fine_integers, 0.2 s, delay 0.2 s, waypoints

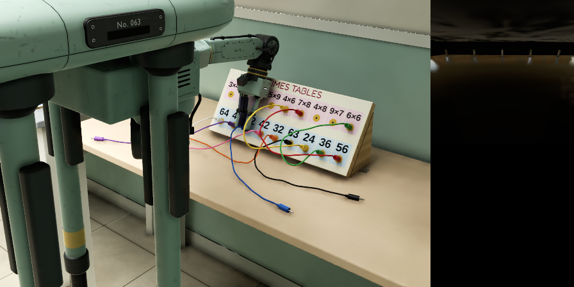R 784 193 78, -33 0 -94, 0 -100 0, 13. Base. Camera -395 -632 636, 72 57 -40, 63 -77 3
78428,19345,7760,-30939,27,5254,1275,0,0,0

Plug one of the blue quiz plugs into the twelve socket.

78392,19344,7770,-30941,-73,5215,2594,-40,-29,6
